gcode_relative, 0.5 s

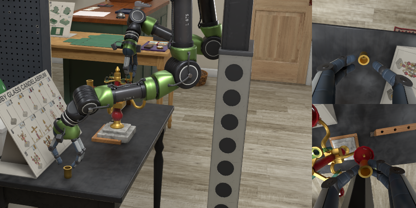R 323 -116 977, 1 2 -100, -6 -100 -2, 16, tips 0 -17 144, 12 17 146, -12 17 146. L 399 392 800, 0 0 -100, 100 0 0, 37, tips 0 28 145, 12 -27 146, -12 -27 146. Base. Camera -165 1730 1491, 19 -93 -32, -98 -21 3

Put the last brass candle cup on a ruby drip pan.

T1 G91 G1 X10.9 Y-0.4 Z-3.2 A-0.8 B-0.3 C0.0 S1.5
T2 G91 G1 X0.0 Y0.0 Z0.0 A0.0 B0.0 C0.0 S37.5
